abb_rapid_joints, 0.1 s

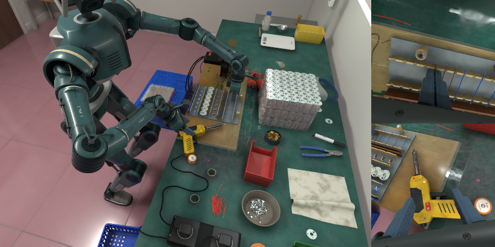R joints 78 58 -99 130 40 -55 59, 438 -138 101, 55 31 -78, 48 -87 -1, 62. L joints 79 16 -95 46 87 -77 26, 611 166 27, 1 0 -100, -7 -100 0, 1. Torso joints 340. Base. Camera 550 -822 868, -12 67 -73, 98 19 1
T_ROB_R: MoveAbsJ [78.3,57.9,-98.9,130.4,39.8,-55.0,59.0], vmax, fine, tool0;
T_ROB_R: g_MoveTo 62.5;
T_ROB_L: MoveAbsJ [79.1,16.2,-94.7,45.9,87.5,-76.9,26.3], vmax, fine, tool0;
T_ROB_L: g_MoveTo 0.5;
Set_torso [339.5];
Set_base [0.0,0.0,0.0];

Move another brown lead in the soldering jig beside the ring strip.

T_ROB_L: MoveAbsJ [79.6,16.5,-94.5,46.6,87.4,-77.4,26.7], vmax, fine, tool0;
T_ROB_L: g_MoveTo 3.8;
Set_base [0.0,0.1,0.0];
